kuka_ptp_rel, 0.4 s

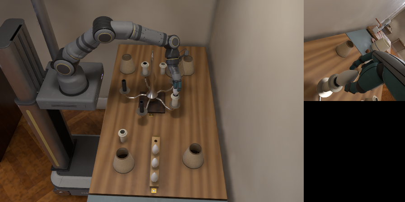R joints 3 41 18 78 127 -72 -68, 572 -24 232, 2 0 -100, 18 -98 1, 18, tips 7 18 106, 19 60 105, 5 38 58. Torso joints 591. Base. Camera 481 -927 1165, -2 65 -76, 100 4 1

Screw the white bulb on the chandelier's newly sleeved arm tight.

GRIP(0.0)
SET_thumb({thumb_x 4.6, thumb_y 13.3, thumb_z -0.8})
SET_index({index_x -2.6, index_y -13.5, index_z -2.4})
